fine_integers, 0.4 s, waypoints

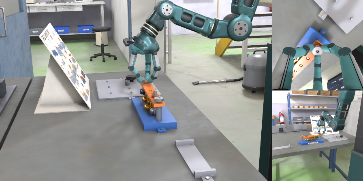R 481 -115 98, 0 0 -100, -99 12 0, 23, tips 0 -20 152, 17 10 152, -16 9 151. Camera 1050 1047 429, -40 -87 -28, -91 42 -2
48134,-11484,9828,-20785,23536,-34,2262,0,-2031,15198,1715,990,15158,-1621,936,15130

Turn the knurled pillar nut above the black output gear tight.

48026,-11692,9849,-26411,17101,-11,2888,0,-2306,15224,2019,1150,15179,-1950,1111,15171
